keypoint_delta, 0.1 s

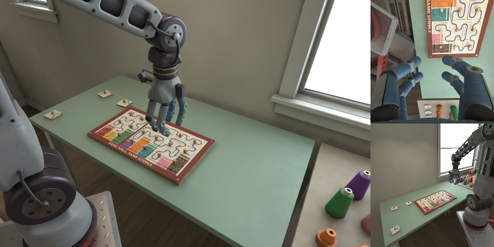R -46 392 530, 0 100 0, 55 0 83, 40, tips 18 -28 146, 18 27 147, -18 28 147, -18 -28 146. Base. Camera 604, 1 59 81, 100 -1 0

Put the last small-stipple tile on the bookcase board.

done
